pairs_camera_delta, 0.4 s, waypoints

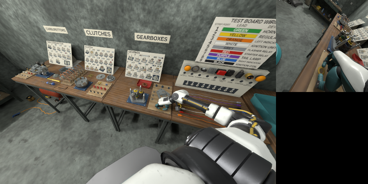R 194 146 778, 0 70 72, -96 -21 19, 12, tips 18 27 107, 18 65 108, 6 44 64, -10 42 58, -22 41 53. Base. Head -29 46. Camera 688, 0 -69 -72

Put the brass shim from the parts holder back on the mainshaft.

position x=-88 y=-116 z=-30 rotation rx=+0.3 ry=+12.7 rz=+12.7 grip=-12 thumb thumb_x=+0 thumb_y=+4 thumb_z=-2 index index_x=+1 index_y=-4 index_z=-2 middle middle_x=+0 middle_y=+0 middle_z=+0 ring ring_x=+0 ring_y=+0 ring_z=+0 little little_x=+0 little_y=+0 little_z=+0 | base forward=+0 left=+0 turn_left=+0.0
